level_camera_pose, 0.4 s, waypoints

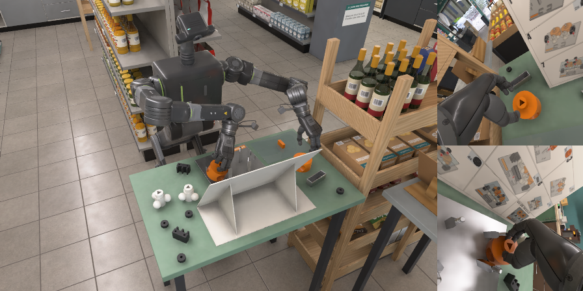R -1 907 1008, -37 93 9, 5 11 -99, 24, tips 15 28 124, 24 67 125, 6 68 125, -9 40 62, -21 39 56. L 360 884 1091, -1 100 0, -58 0 82, 47, tips 15 -16 124, 23 -78 125, 6 -78 125, -10 -40 66, -21 -39 60. Base. Camera 992, -1 63 78, 100 1 0
R500727502463593509505511401024t500500500i500500500m500500500r500500500l500500500 L590721523499600500442500582047t500500500i500500500m500500500r500500500l500500500 B500500500

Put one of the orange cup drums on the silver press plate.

R497719502477597505507507400010t501510498i499494499m500496499r500500496l500500497 L590721523499600500442500582048r500500499
